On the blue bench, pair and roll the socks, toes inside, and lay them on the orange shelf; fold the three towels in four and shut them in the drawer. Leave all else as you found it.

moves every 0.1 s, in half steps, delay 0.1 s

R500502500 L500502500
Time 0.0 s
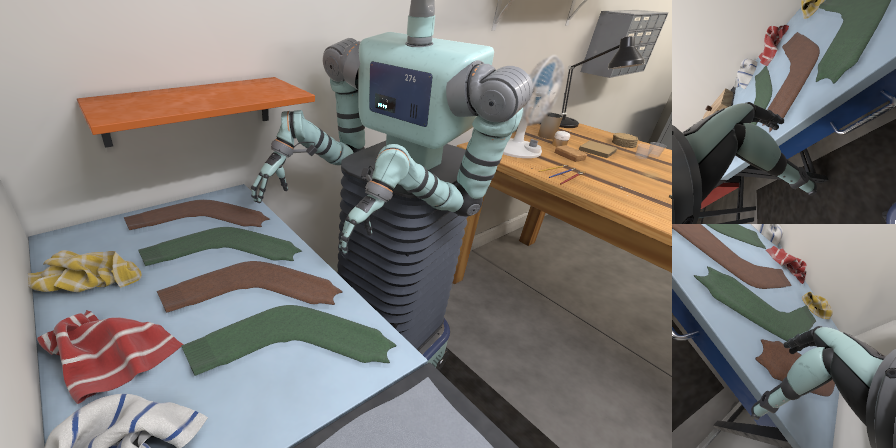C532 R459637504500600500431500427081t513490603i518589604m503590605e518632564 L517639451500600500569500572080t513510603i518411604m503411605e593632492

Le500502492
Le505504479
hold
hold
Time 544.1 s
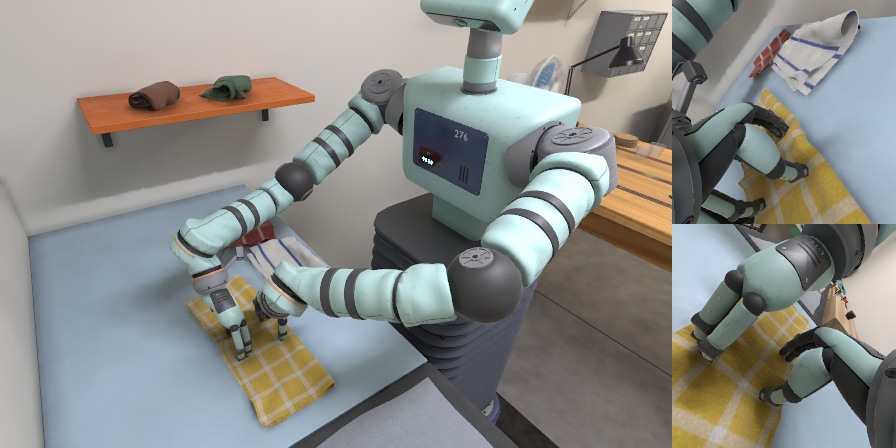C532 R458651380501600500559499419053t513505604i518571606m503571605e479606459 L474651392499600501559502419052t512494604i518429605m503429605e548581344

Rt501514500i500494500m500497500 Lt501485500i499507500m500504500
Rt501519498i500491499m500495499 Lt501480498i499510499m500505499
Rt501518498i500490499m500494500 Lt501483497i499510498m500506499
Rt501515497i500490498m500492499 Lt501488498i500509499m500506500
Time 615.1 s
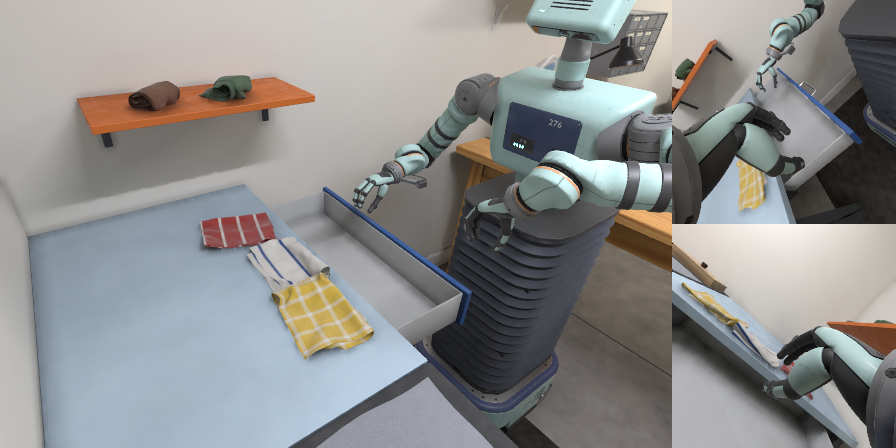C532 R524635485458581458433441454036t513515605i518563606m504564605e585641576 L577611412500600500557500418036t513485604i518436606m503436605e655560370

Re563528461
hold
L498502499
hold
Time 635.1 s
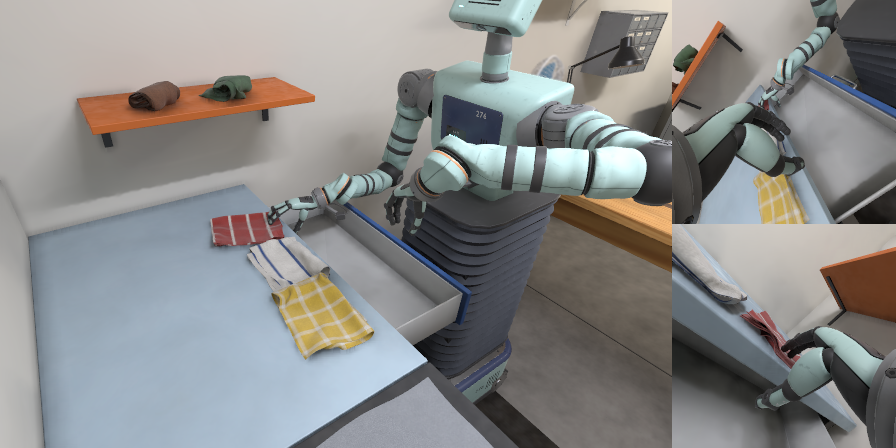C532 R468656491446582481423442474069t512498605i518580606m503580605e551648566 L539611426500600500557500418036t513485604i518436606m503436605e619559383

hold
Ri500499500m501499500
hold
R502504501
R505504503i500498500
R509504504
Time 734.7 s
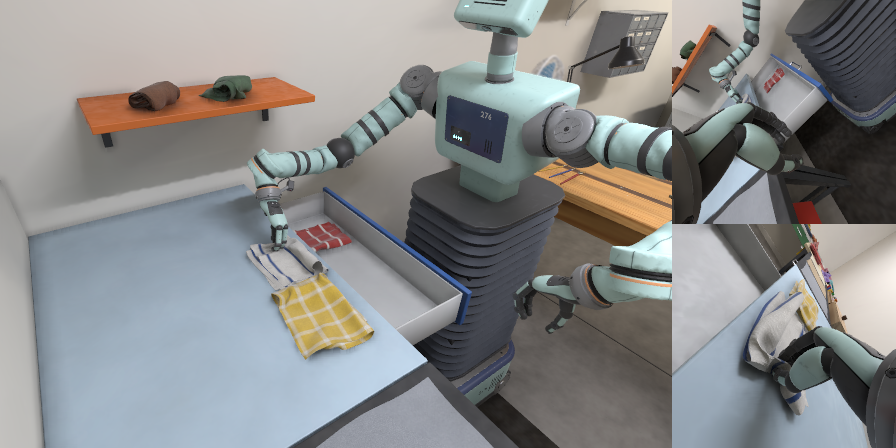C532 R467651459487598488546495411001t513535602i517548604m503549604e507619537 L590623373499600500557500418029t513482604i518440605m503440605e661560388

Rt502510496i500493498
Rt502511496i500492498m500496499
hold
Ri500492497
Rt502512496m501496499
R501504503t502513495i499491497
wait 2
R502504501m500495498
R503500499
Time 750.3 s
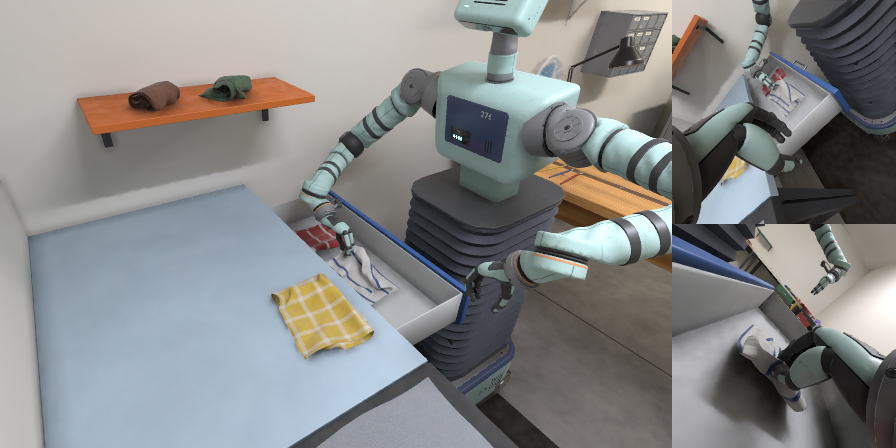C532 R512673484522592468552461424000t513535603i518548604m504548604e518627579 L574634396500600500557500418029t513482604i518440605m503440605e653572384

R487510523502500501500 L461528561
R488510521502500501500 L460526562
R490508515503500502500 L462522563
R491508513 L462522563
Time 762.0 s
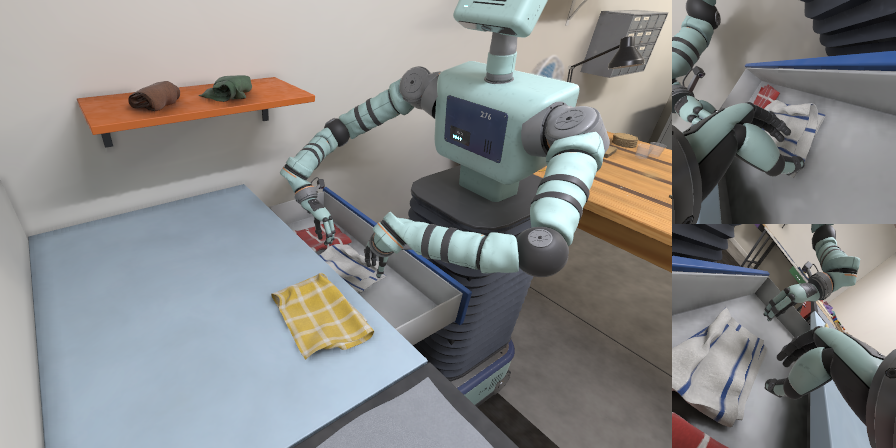C532 R497660482512598483555479419030t512518604i518561605m504560605e505616573 L529667458500600500525500403035t512485604i518437605m503437605e594608400

L463544523499526502500
L466542521500524500500i500499500m500499500
L481534514500514500500
L495526504499504502500
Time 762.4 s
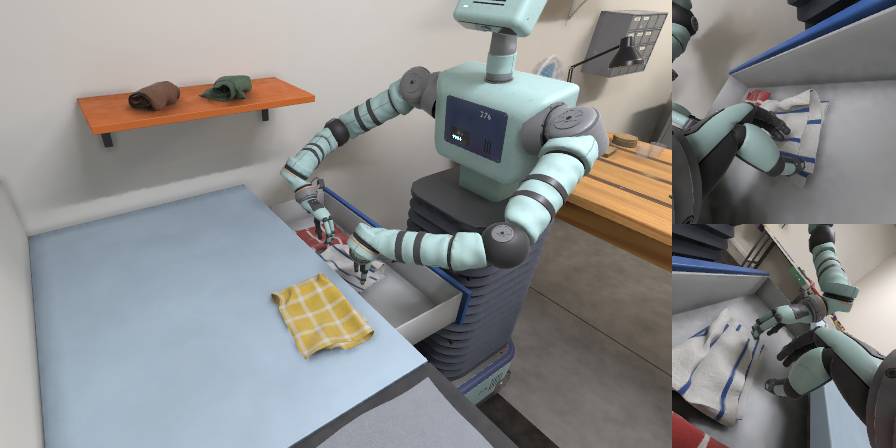C532 R497660482512598483555479419030t512518604i518561605m504560605e505616573 L522676462501600500508500400038t512486604i518435605m503435605e585612411

L501524498
L503522499
L503522499
L502522501
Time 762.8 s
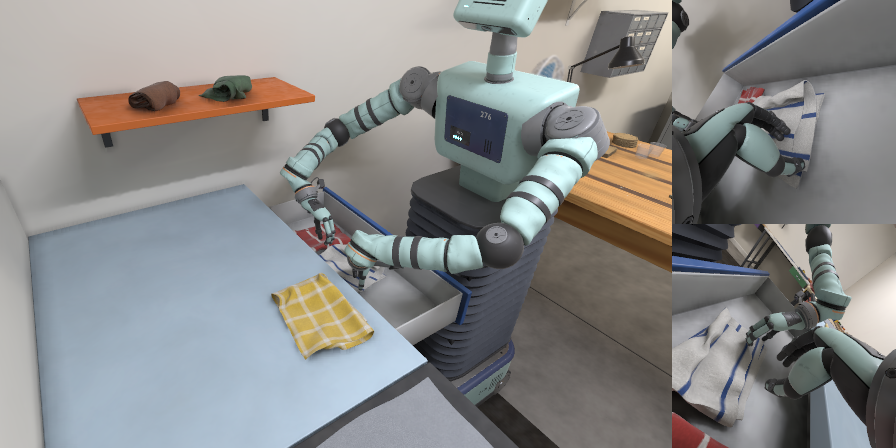C532 R497660482512598483555479419030t512518604i518561605m504560605e505616573 L522682462500600500508500400038t512486604i518435605m503435605e585615414

L500514500
hold
hold
hold
L503506499503500499500
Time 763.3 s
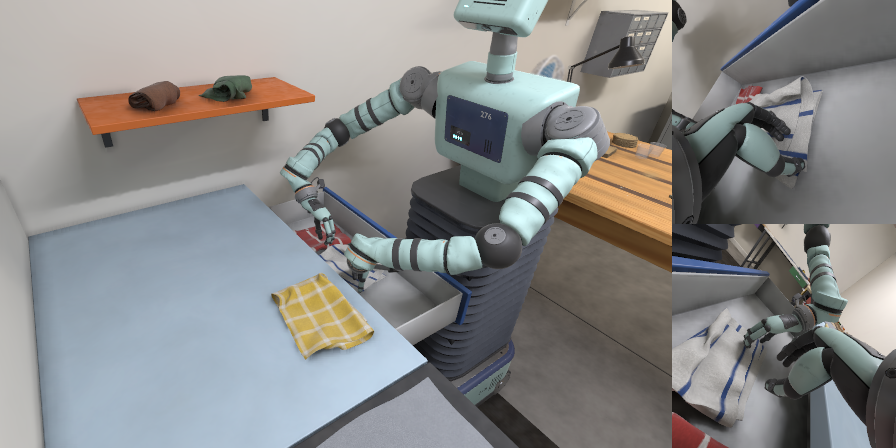C532 R497660482512598483555479419030t512518604i518561605m504560605e505616573 L522682462500600500508500400037t512486604i518436605m503436605e585616414

L502504497506500502500t500499500
Lt501494500i500503500m500502500
L503504495t501489498i499507499m500503499
L503504495t501486497i499510498m500505499
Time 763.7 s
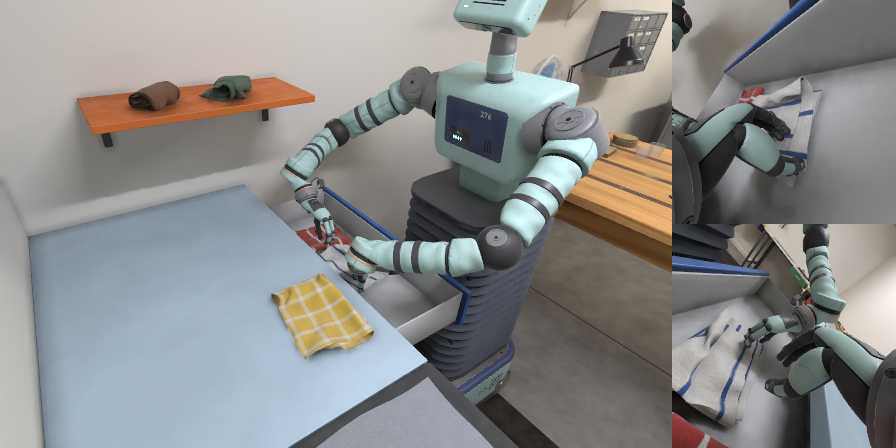C532 R497660482512598483555479419030t512518604i518561605m504560605e505616573 L522682462499600503508503400034t513483604i518437605m503436605e586616414

L502504494t501488497i500509498m500505499
Lt501492499i500507499m500504500
L502502497500500500500t500495500i500505500m500504500
L502502497t500496500i500504500m500504500
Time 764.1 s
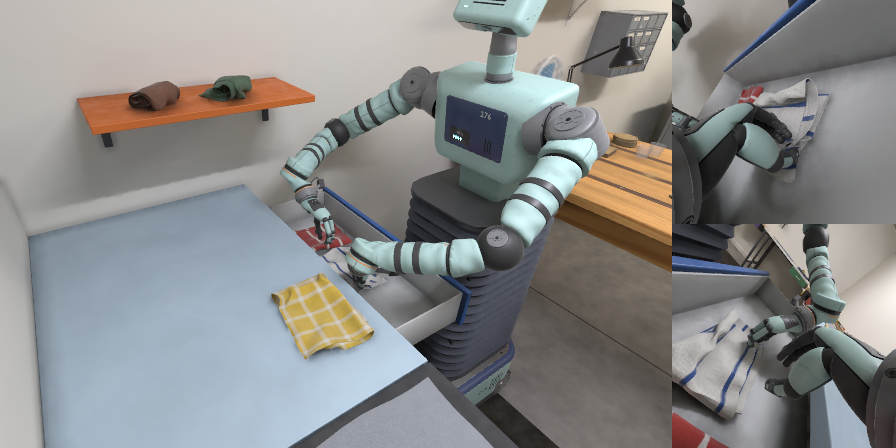C532 R497660482512598483555479419030t512518604i518561605m504560605e505616573 L522682461499600503508503400014t514471602i518446604m503442604e586616414

L502504494t500495499i500505499m500504499
Lt500495499i500505499m500504500
L502502497m500504500
L503502495t500496499i500504499
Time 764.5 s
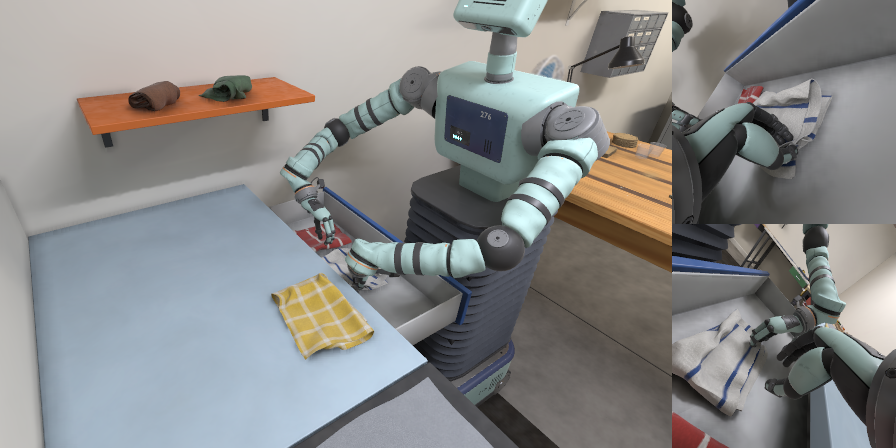C532 R497660482512598483555479419030t512518604i518561605m504560605e505616573 L522682460499600503508503400006t514467602i518450604m503446604e586616414

Lt500496499m500503500
L502504497t500496499i500504500m500503500
L502504497t500496499
L502504497t500495499i500504499m500503499
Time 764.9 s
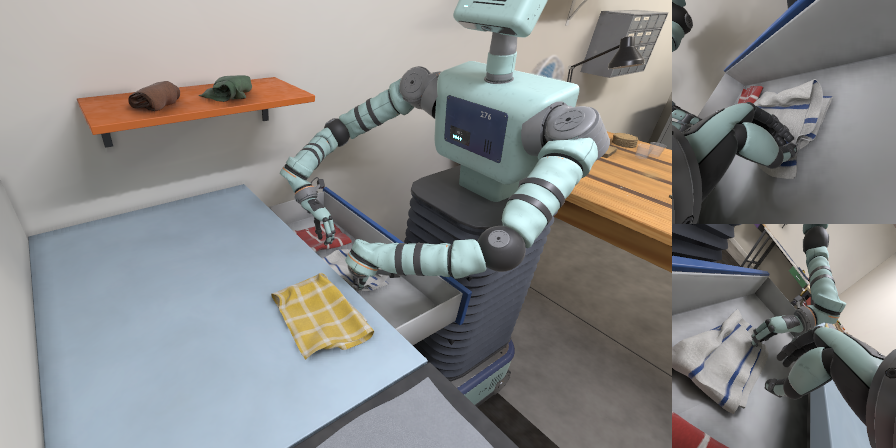C532 R497659482512598483555479419030t512518604i518561605m504560605e505616573 L522682459499600503508503400003t514466602i518452604m503448604e586616413

L502504497i500504499
L502504497t500497499i500503499
Lt500499500i500502500m500501501
Lt500502501i499501500
Lt499503501i499500500m500500501
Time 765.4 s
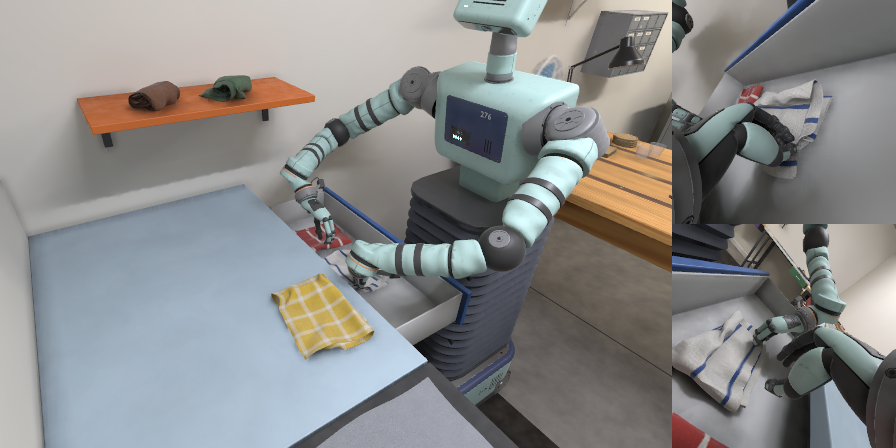C532 R497660482512598483555479419030t512518604i518561605m504560605e505616573 L522682459499600503508503400003t513467603i517452604m503451604e586616413

hold
Lt500502501
Lt500502501i500499501
L502504501t500503501m500499501
L502504504t500505501i501497501m500498501
Lt500508501i501494501m500495501
L502506504t500505501i500496501m500497501
L502506504t500509500i500491500m500493500
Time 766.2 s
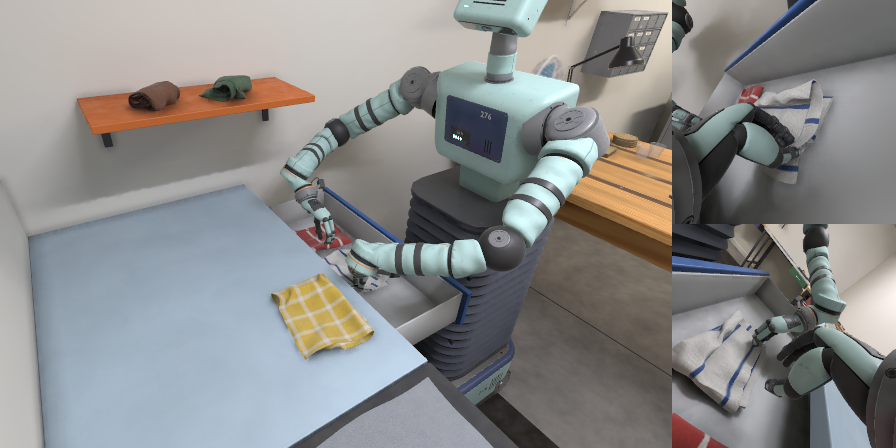C532 R497660482512598483555479419030t512518604i518561605m504560605e505616573 L522682459499600503508503400010t513472604i518449605m503448605e586616413

L502506504t500506501i500495500m500496500
L501506506t500511501i500490500m501491500
L501504506t500509501m501494500
L502506504t500512500i500490500m501491500
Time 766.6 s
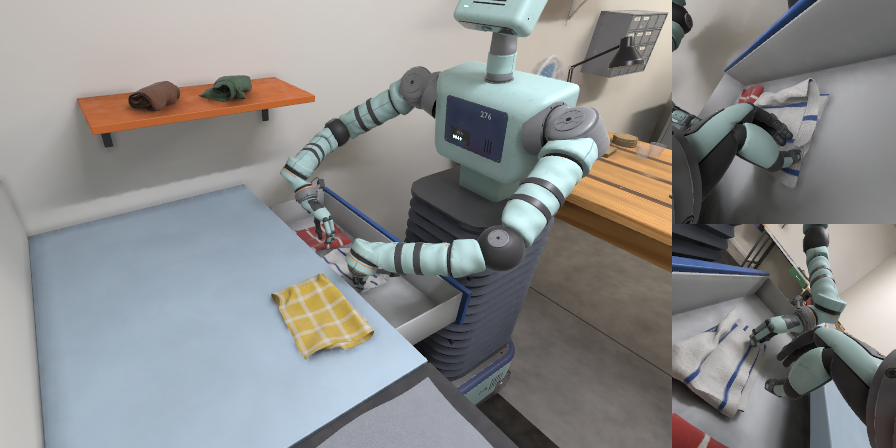C532 R497660482512598483555479419030t512518604i518561605m504560605e505616573 L522682460499600503508503400022t513477604i518442605m504442605e586616414

L502506504t500510500i500494500m500496500
L502506504t500511500i500494500
L502504504t500512500i500494500m499497500
L502504504
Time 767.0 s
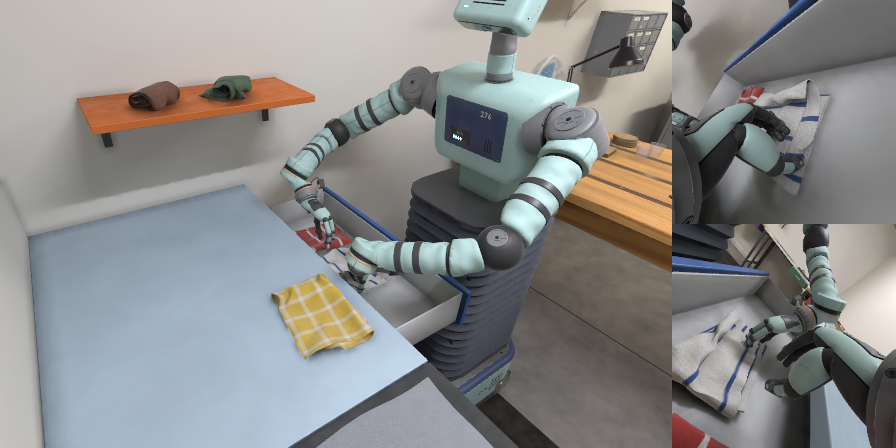C532 R497660482512598483555479419030t512518604i518561605m504560605e505616573 L522682461499600503508503400036t512485604i518434605m504437605e586616414

Lt501510500i500498500m499495500
L502504504t501507500i500502500
L502504504t501502500i500501500m500498500
Lt501491500i500504500m500503500
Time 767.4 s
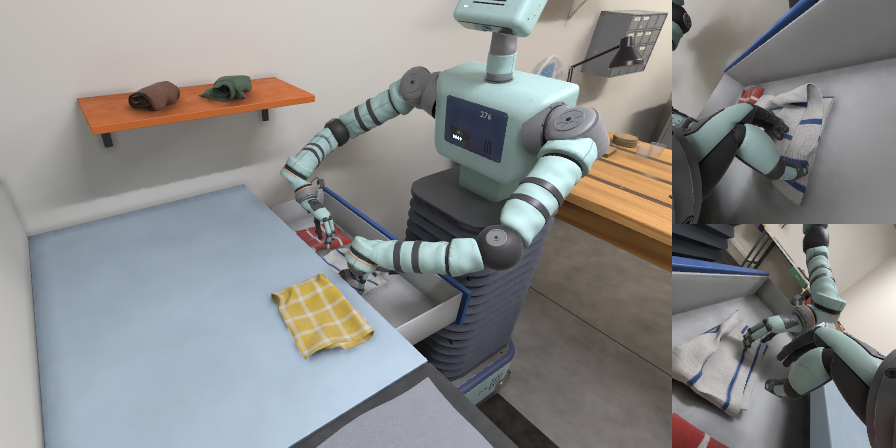C532 R497660482512598483555479419030t512518604i518561605m504560605e505616573 L522682462499600503508503400048t512494604i518432605m503433605e586616414

Lt501484500i500506500m501505500
L503496499t501482499i500508500m500506500
L503488499
L503482499i500504499m500504499
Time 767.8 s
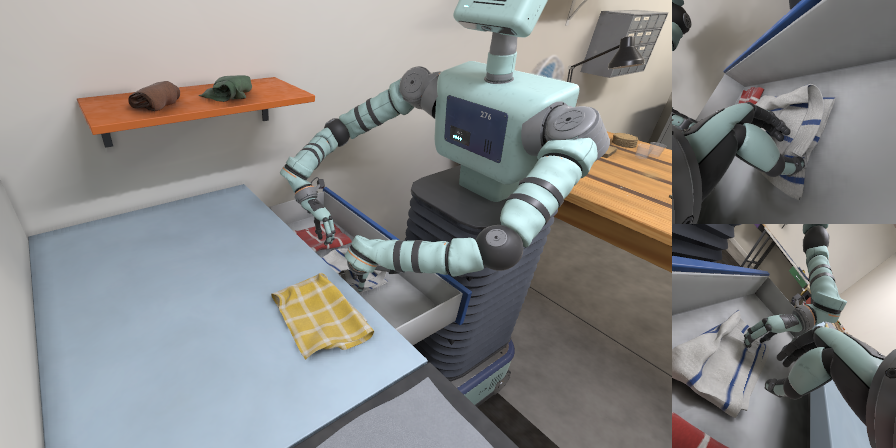C532 R497660482512598483555479419030t512518604i518561605m504560605e505616573 L522681462499600503508503400026t513477603i518440605m503438605e586616413

L503480499t499510501i500494500m500495500
L504480498
L504480498m500495501
L503488499
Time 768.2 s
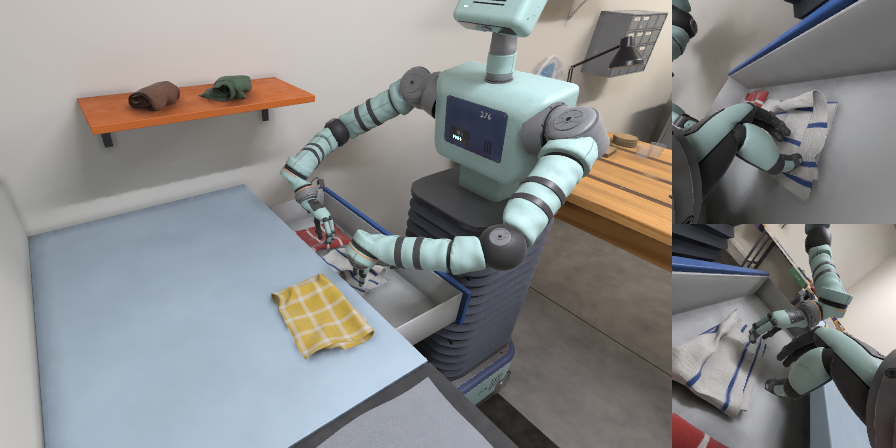C532 R497660482512598483555479419030t512518604i518561605m504560605e505616573 L522676462499600503508503400038t512486604i518434605m503434605e586614411

hold
hold
hold
L498500511500486500500t501499500i500501500m500501500
L493500522498472499500t501498500i500502500m500503500
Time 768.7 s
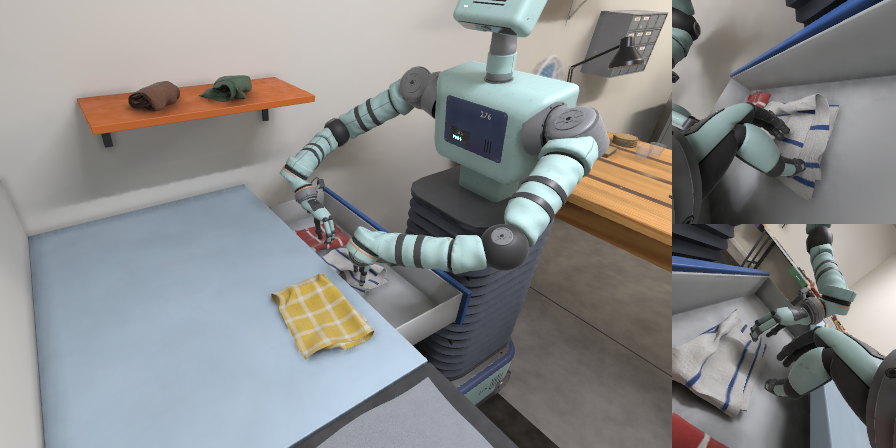C532 R497660482512598483555479419030t512518604i518561605m504560605e505616573 L522675463499600503512503401040t512487604i518434605m503434605e586614411

L493500524498468499500t501496500m500501500
L493502524498470499500t500492500i500504500m500502500
L493502524497470501500t499500500i500500501m500501500
L492500526497468501500t500497500i500502500m500502500
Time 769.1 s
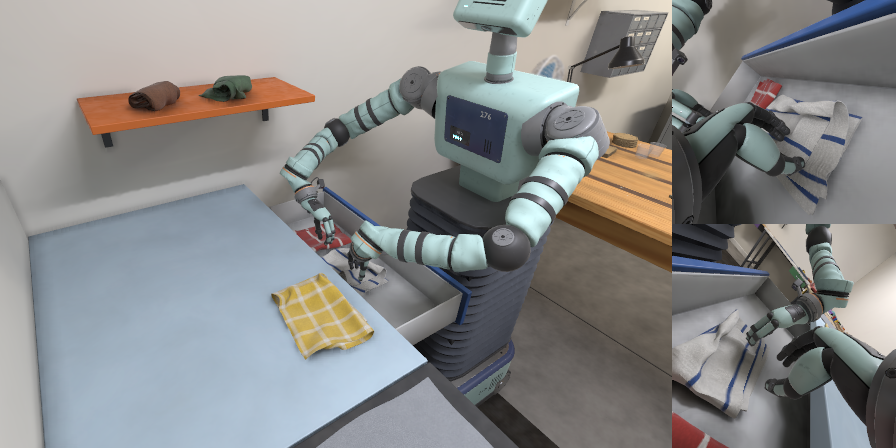C532 R497660482512598483555479419030t512518604i518561605m504560605e505616573 L520675467500600501533501405033t513482604i518437605m503436605e587614410

L493502524497468501500t500501500i500502500m500502500
L494502523500470500500t500498500m500501500
L497508515500482500500t500494499i500505499m500502499
L498516506t500499500i500501500m500501500
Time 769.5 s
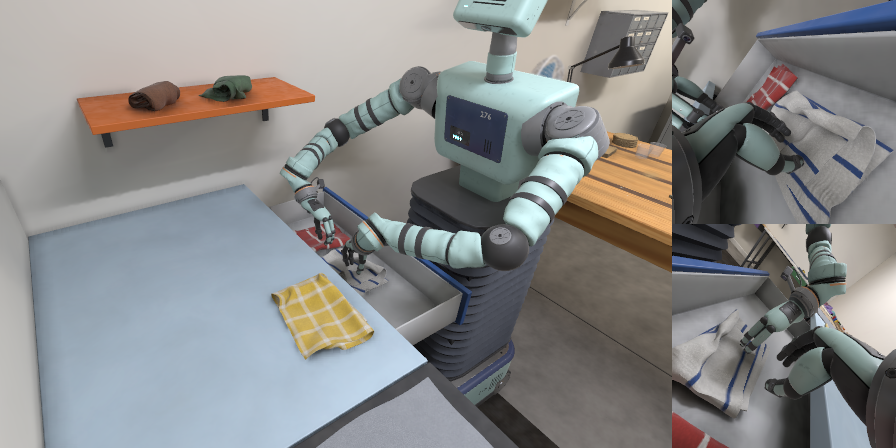C532 R497660482512598483555479419030t512518604i518561605m504560605e505616573 L518676473500600500553500415031t513482604i518439605m503438605e586614411

L501520503t500501500
L501522503
L501522503
L502520501
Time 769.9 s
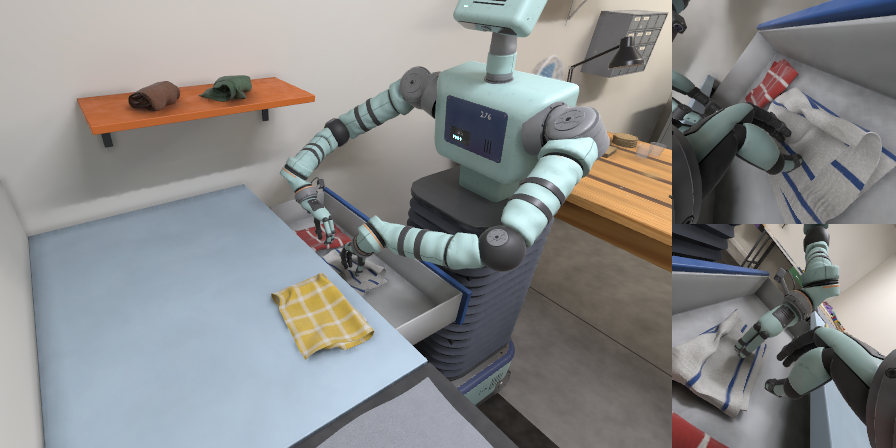C532 R497660482512598483555479419030t512518604i518561605m504560605e505616573 L518680473500600500554500416029t513481604i518440605m503439605e586617414

hold
L500504500
Lt500498500i500502500m500503500
Lt500497500m500501500
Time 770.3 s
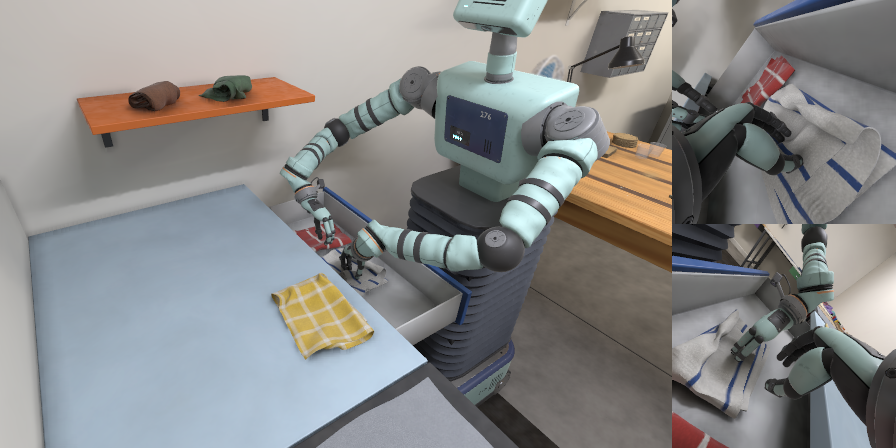C532 R497660482512598483555479419030t512518604i518561605m504560605e505616573 L518682473500600500554500416029t513482604i518440605m503439605e586617414

Lt501493499i500505499m500502499
Lt501489498i500507499m500503499
Lm500504499
Lt500493498i500505499
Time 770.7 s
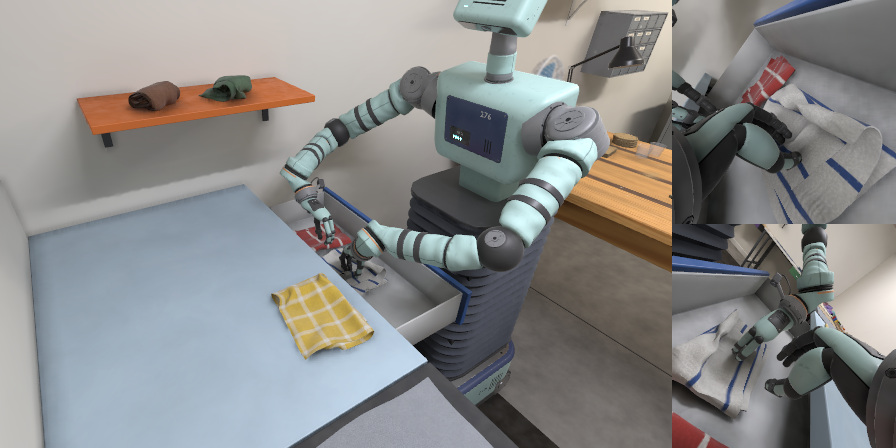C532 R497660482512598483555479419030t512518604i518561605m504560605e505616573 L518682473500600500554500416017t513474603i518445604m503442604e586617414

Lt500496499i500503499m500503500
Lt500497499i500503499m500503500
hold
Lt500498500i500502500m500502500
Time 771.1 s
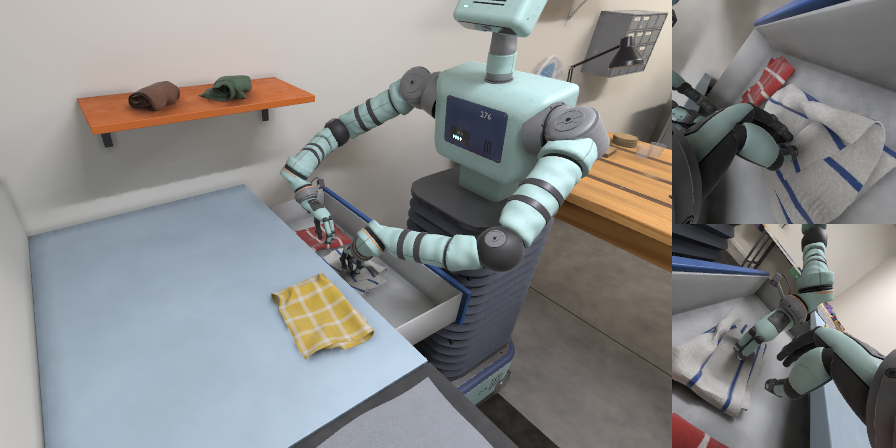C532 R497660482512598483555479419030t512518604i518561605m504560605e505616573 L518682473500600500554500416008t514468602i518450603m503446604e586617414

Lt500498500
Li500502500m500502500
Lt500498500i500502500
Lt500498500m500502500
Lt500498500i500502500m500502500
Lt500498500
L503500499t500497499i500503499m500502499
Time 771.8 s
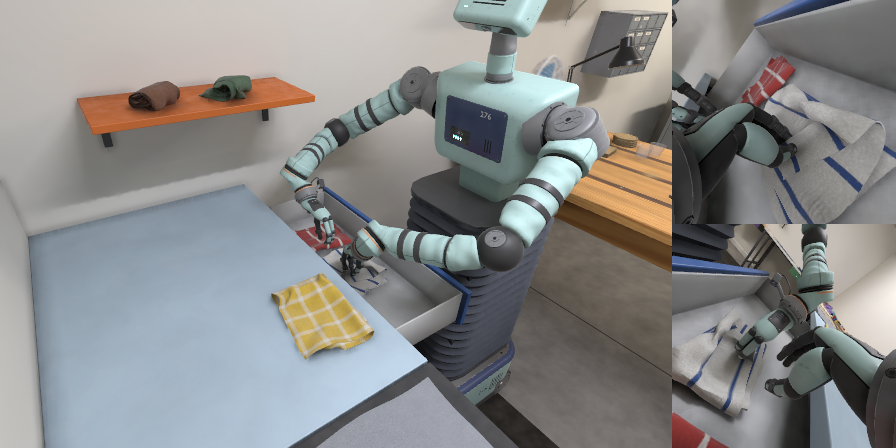C532 R497660482512598483555479419030t512518604i518561605m504560605e505616573 L518682473500600500554500416002t514465602i518453604m503449604e586617414

L503496499m500502499
L504494498t500497499
L504492498m500502500
L504492498
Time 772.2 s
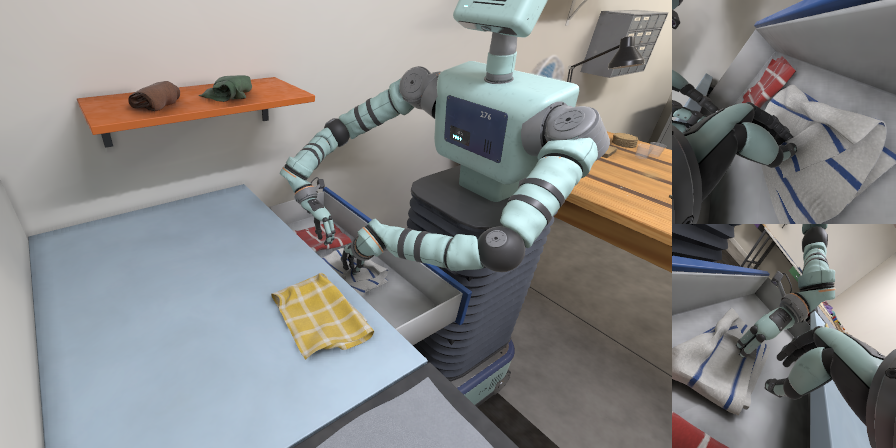C532 R497660482512598483555479419030t512518604i518561605m504560605e505616573 L518680473500600500554500416001t514465602i518453604m503450604e587617413

hold
L501498498
Lt500497499
hold
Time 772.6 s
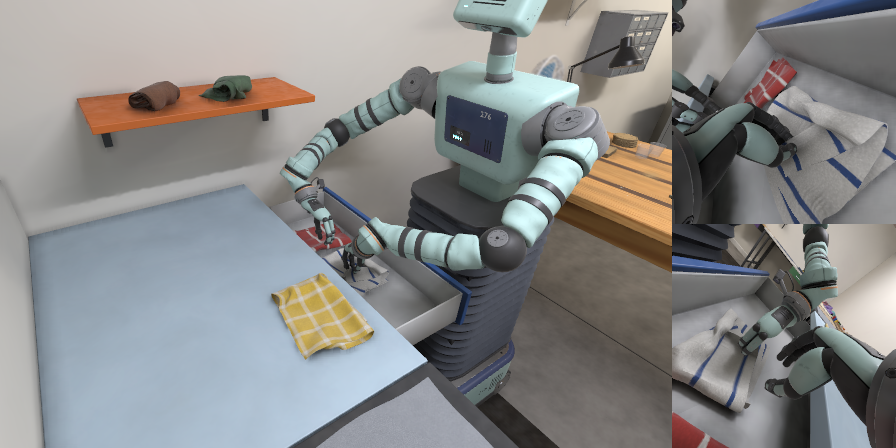C532 R497660482512598483555479419030t512518604i518561605m504560605e505616573 L518679473500600500554500416000t514465602i518453604m503451604e587616413

hold
L501502496502502501500
L501504488502504501500
L500504486502504501500
L499504487502504501500
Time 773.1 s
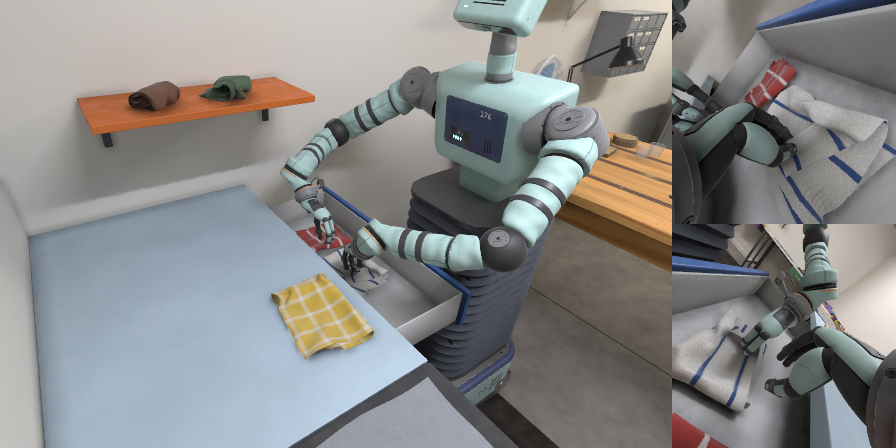C532 R497660482512598483555479419030t512518604i518561605m504560605e505616573 L518680471500600501552501415000t514465602i518453604m503451604e587616412

L499504487502504501500
L499504487502504501500
L501506491
L502510497
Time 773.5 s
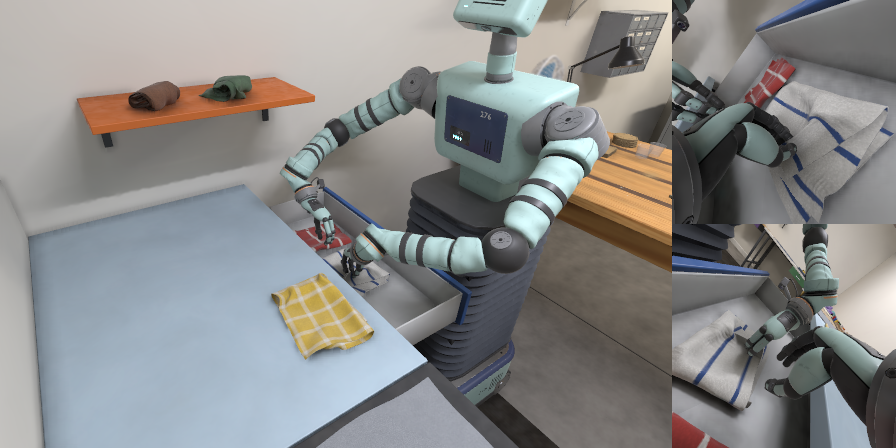C532 R497660482512598483555479419030t512518604i518561605m504560605e505616573 L517680468499600502550502413000t514465602i518453604m503451604e588617412

L503510499
L503510499
hold
L502504497
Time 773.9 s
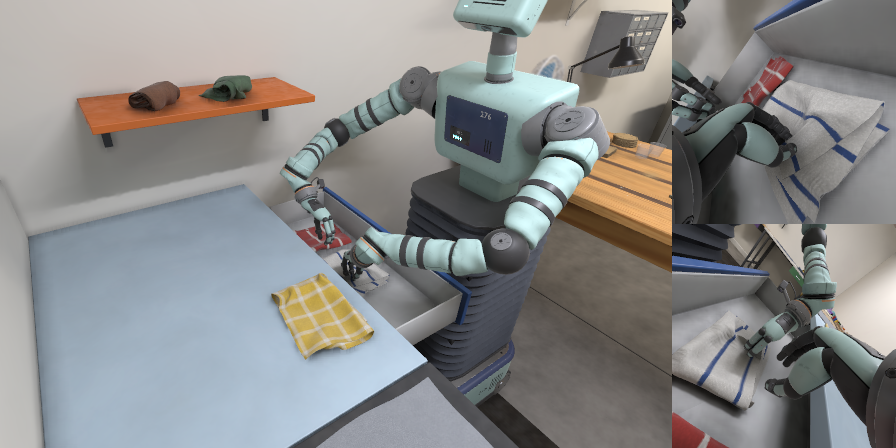C532 R497660482512598483555479419030t512518604i518561605m504560605e505616573 L518682468499600502550502413000t514465602i518453604m503451604e588617413

L503504495t499499500i500501500e496492495
L503502495t499506502i500496501m500497501e497492493
L505502496t499509502i500494501m500495501
L505502496t499510502i500493501m500495501
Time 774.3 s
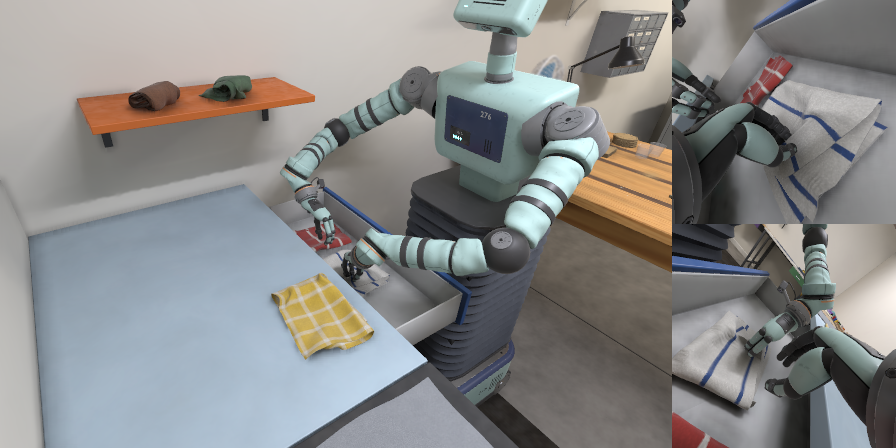C532 R497660482512598483555479419030t512518604i518561605m504560605e505616573 L518682467499600502550502413003t513467603i518451604m503450604e588617411

L505504496t499512502i500492502m500494501
L503504495t499511501m500495501
L505504493t500513501i500492501m500493501
Li500494500
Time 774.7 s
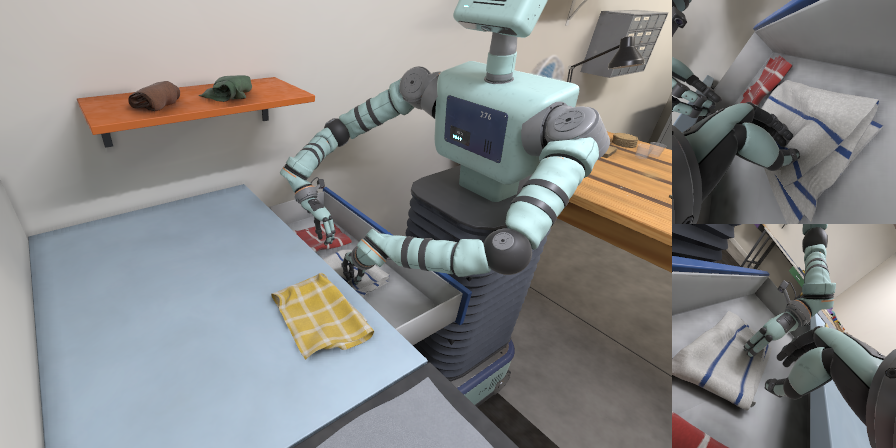C532 R497659482512598483555479419030t512518604i518561605m504560605e505616573 L518682466499600502550502413018t512476604i518445606m503444605e589616411

L503506495t500512501i500492500m500493500
L506506495
L506506495t500511500i500493499m500493499
L505506496t500510500i500494500m500494500
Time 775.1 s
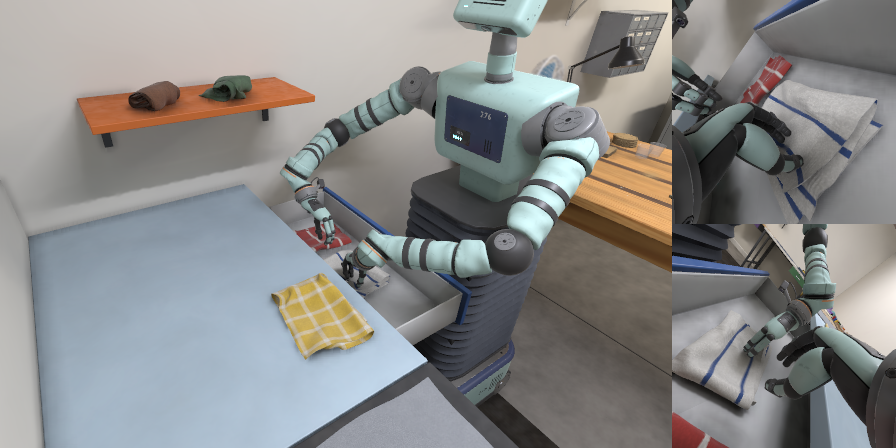C532 R497660482512598483555479419030t512518604i518561605m504560605e505616573 L519682465499600502550502413036t512485605i518436605m503436605e589616410

L503506495t500509500i500496500m500497500
L505506493t501509499i500499500
L506506495t501507499i500501500
L505506496500502500500t501504500
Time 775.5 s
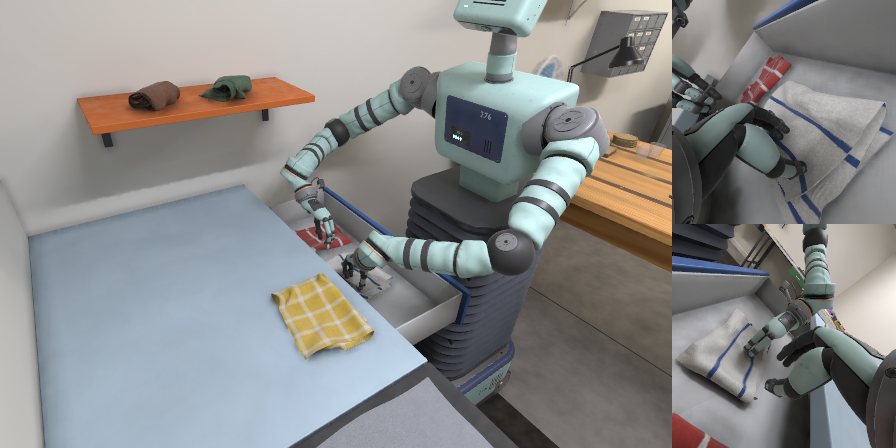C532 R497660482512598483555479419030t512518604i518561605m504560605e505616573 L519682464499600502550502413045t513491604i518433605m503434605e590616410

L505504496t500499501i500499500m500498500
L505504496t500497501i500502500m500501500
Lt500493500i500505500m500503500
L504504498t500492500i500507500m500504500
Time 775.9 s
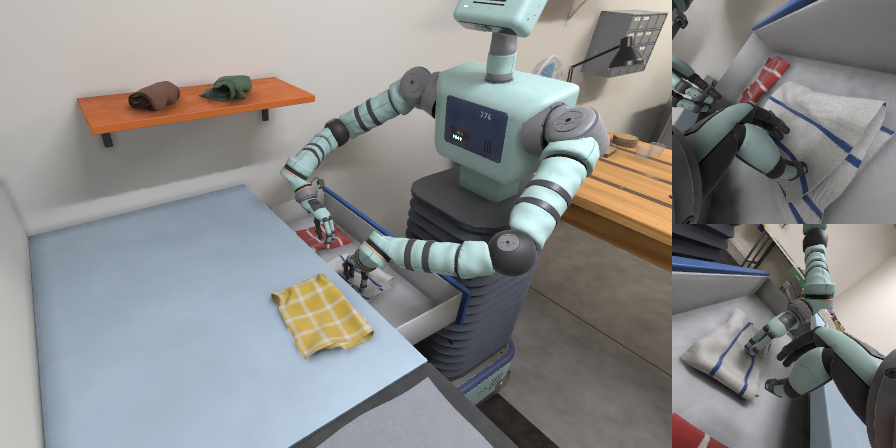C532 R497660482512598483555479419030t512518604i518561605m504560605e505616573 L520682464499600502549502413043t513490604i518434605m503434605e590616409

L504496498
L503486499t500496500m500503500
L503480499t500502500i500494500m500497500
L503478499t500505500i500492500m500495500
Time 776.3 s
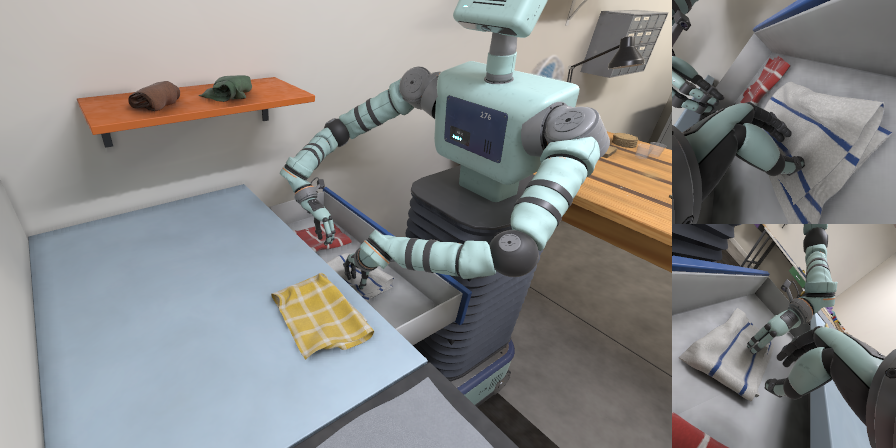C532 R497660482512598483555479419030t512518604i518561605m504560605e505616573 L520679463499600502549502413033t513484604i518439605m503438605e591615408

L503478499
L505478496
L517470482500498500500
L530462470498496499500
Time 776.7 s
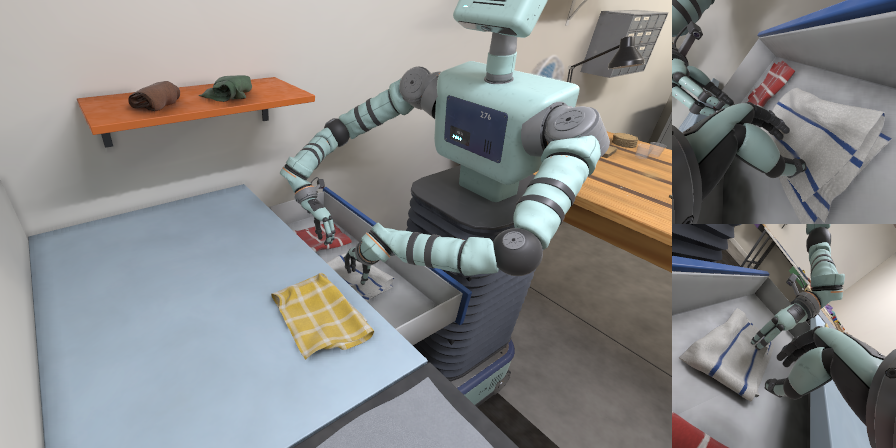C532 R497660482512598483555479419030t512518604i518561605m504560605e505616573 L521674462499600502549502413043t513488604i518432605m503433605e592611404

L538460463498496499500
L537460460500496500500
L536458462500496500500
L536458462498496499500
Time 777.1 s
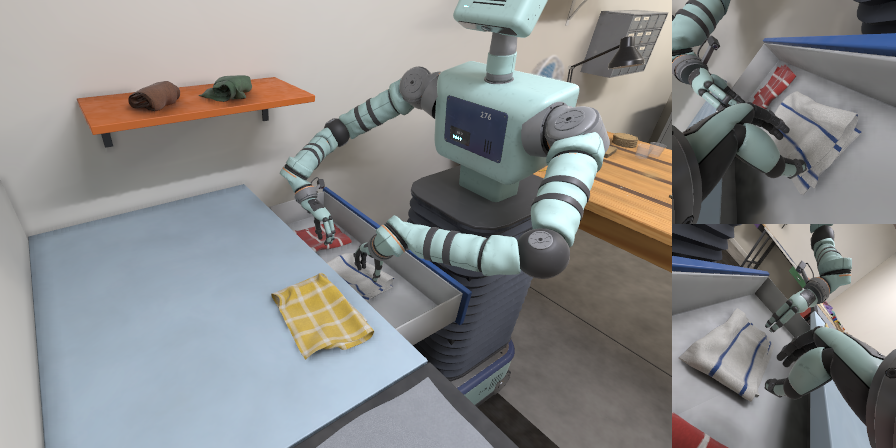C532 R497660482512598483555479419030t512518604i518561605m504560605e505616573 L529665454499600501552501415043t513489604i518432605m503433605e601604394

L538460463499496497500
L538460463501496498500
L535458463500496500500
L534462465498496499500
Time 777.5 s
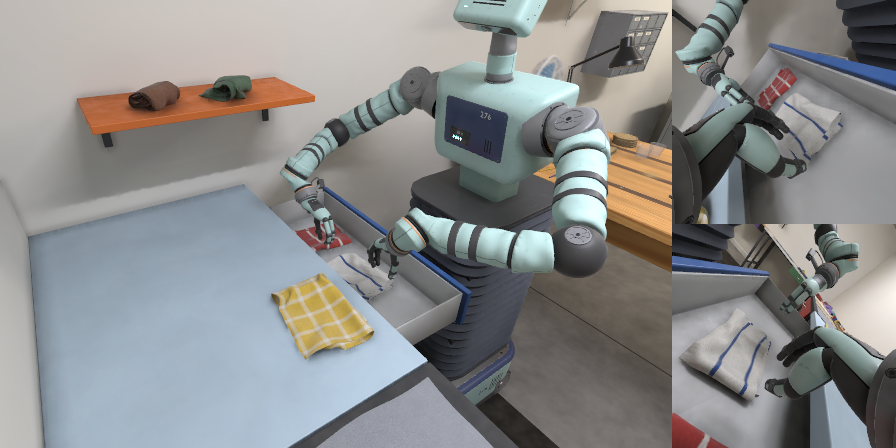C532 R497660482512598483555479419030t512518604i518561605m504560605e505616573 L537655445499600500555501417043t513489604i518432605m503433605e610597387

L521478480
L506494495
hold
hold
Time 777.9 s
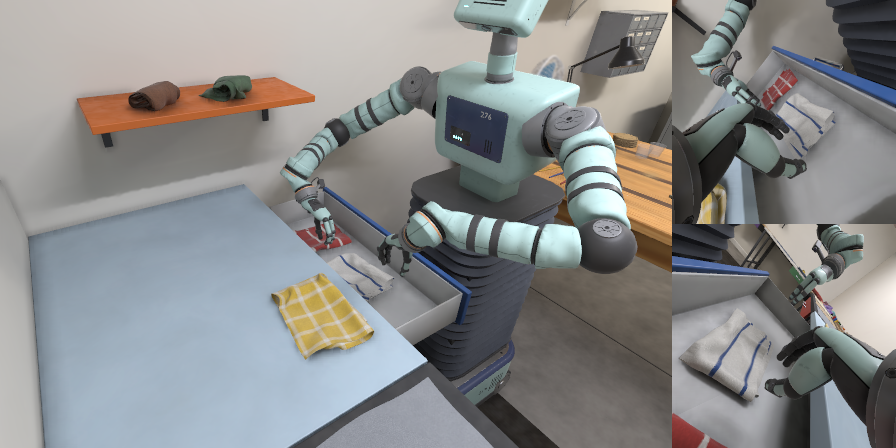C532 R497660482512598483555479419030t512518604i518561605m504560605e505616573 L540651441500600500556500417043t513489604i518432605m503433605e613594385

R519516496505498503500
R539530493510498507500
R544534492512498508500
R543536493512498508500
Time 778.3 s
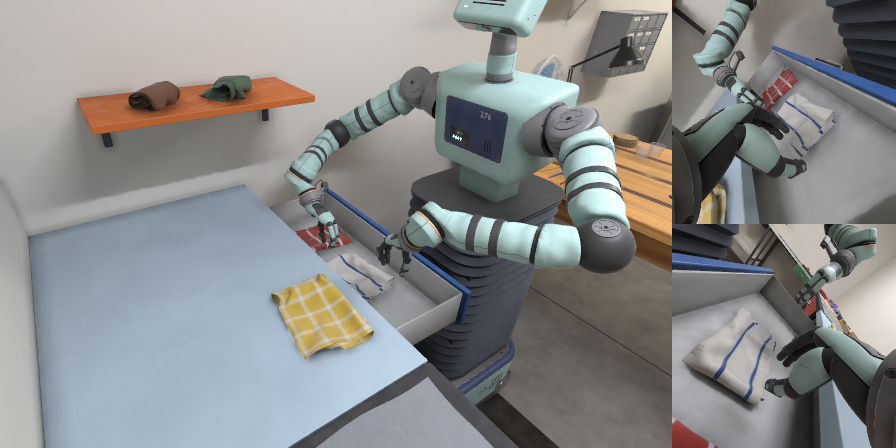C532 R503665481508599489557487419030t512518604i518561605m504560605e505617571 L540651441500600500556500417043t513489604i518432605m503433605e613594385

R542536492509498508500
R542536492509498508500 L502502501
R544534492512498508500
R541534494512498508500
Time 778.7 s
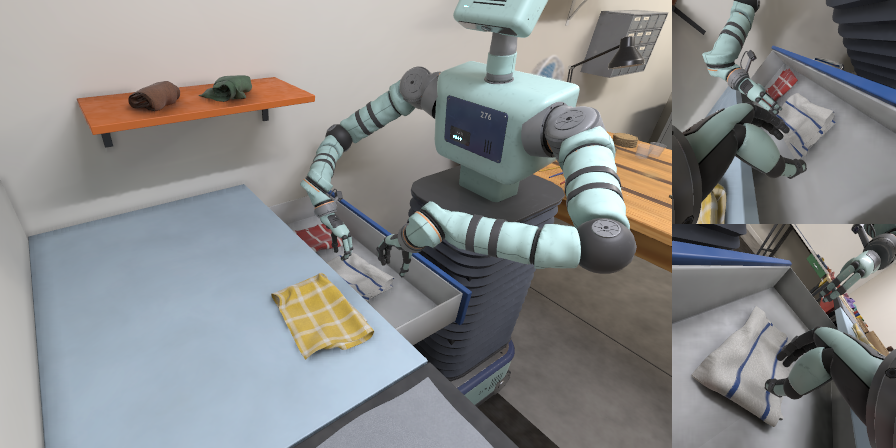C532 R512673479502600497559497419030t512518604i518561605m504560605e507621568 L540651441500600500556500417043t513489604i518432605m503433605e613594385

R525530495
R508526498
R502522501
R501522503
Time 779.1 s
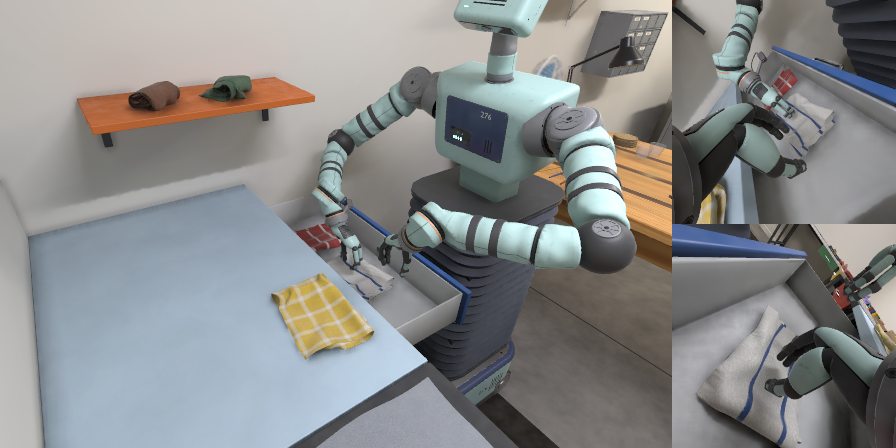C532 R516678478500600500559500420030t512518604i518561605m504560605e509623566 L540651441500600500556500417043t513489604i518432605m503433605e613594385

R502524501
R501522503
R499514509
R496506517
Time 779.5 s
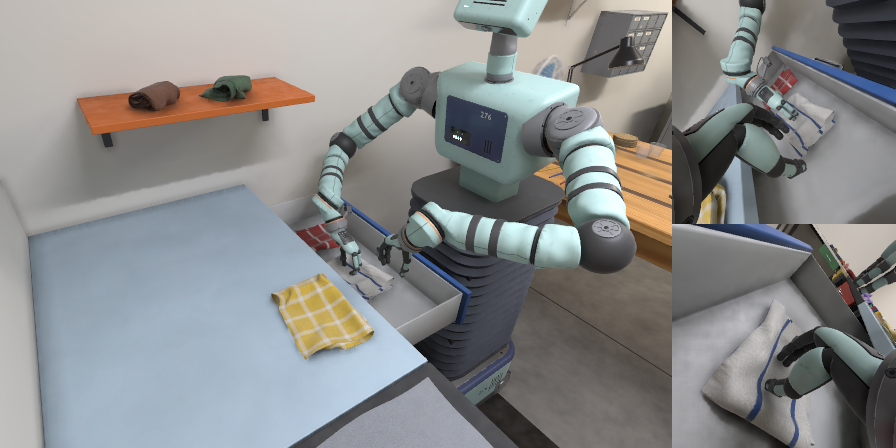C532 R515682479500600500559500420030t512518604i518561605m504560605e510625566 L540651441500600500556500417043t513489604i518432605m503433605e613594385

R494504523
R494504523t501499500
R494504523
R494504523
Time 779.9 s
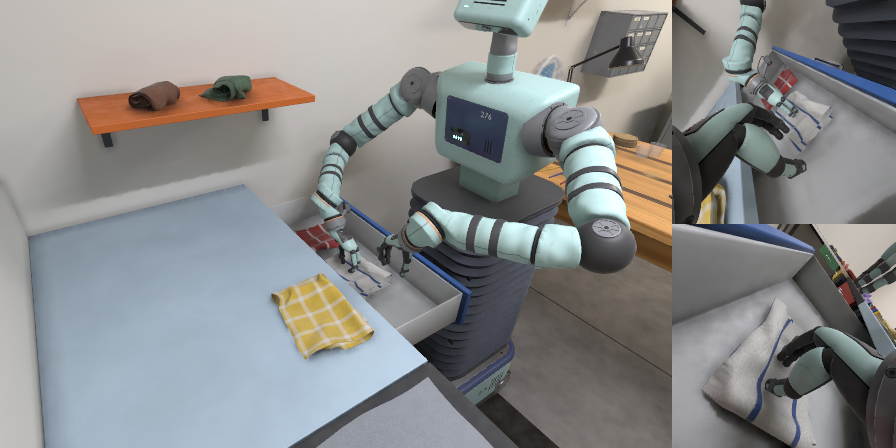C532 R514682483500600500559500420030t512519604i517561605m504561605e510624570 L540651441500600500556500417043t513489604i518432605m503433605e613594385

R494504523m499500501
R494504523
R495504521t500499501
R495502521i501499501
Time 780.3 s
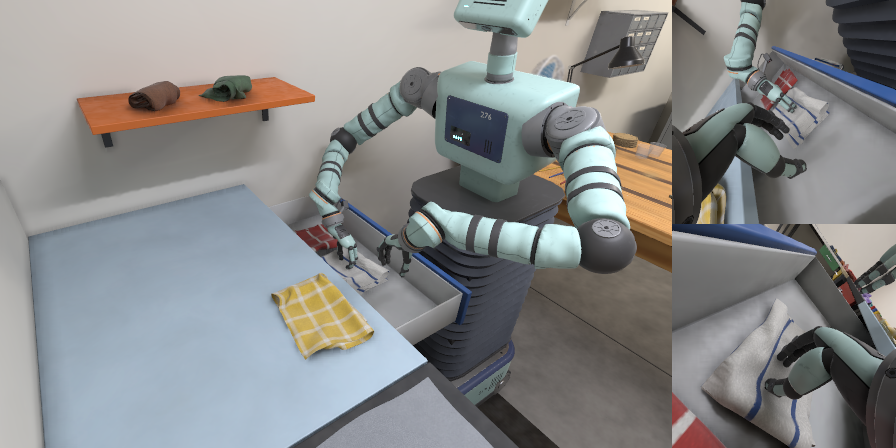C532 R513682487500600499559500420030t513518604i517561605m503560605e510622574 L540651441500600500556500417043t513489604i518432605m503433605e613594385

R495494514
R498482506t500499500
R502476501m501500500
R502474501i499500499m501500499
